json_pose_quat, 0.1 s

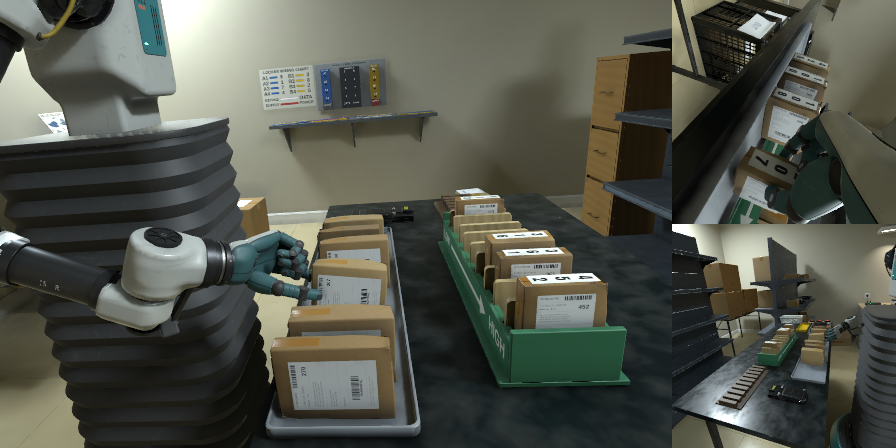R 346 -226 814, 91 -1 -42, 1 100 0, 16, tips 15 26 124, 16 70 125, 6 44 70, -9 40 62, -21 40 56. Base. Camera 440 -790 1093, -9 95 -31, 99 7 -9
{"arm": {"position": [0.346, -0.226, 0.814], "rotation": [0.541, 0.006, 0.841, -0.004], "gripper": 0.016, "thumb": [0.015, 0.026, 0.124], "index": [0.016, 0.070, 0.125], "middle": [0.006, 0.044, 0.070], "ring": [-0.009, 0.040, 0.062], "little": [-0.021, 0.040, 0.056]}, "base": [0.000, 0.000, 0.000]}

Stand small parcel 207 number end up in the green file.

{"arm": {"position": [0.364, -0.227, 0.846], "rotation": [0.530, 0.006, 0.848, -0.005], "gripper": 0.002, "thumb": [0.016, 0.032, 0.123], "index": [0.016, 0.062, 0.123], "middle": [0.007, 0.044, 0.067], "ring": [-0.009, 0.040, 0.059], "little": [-0.020, 0.040, 0.055]}}
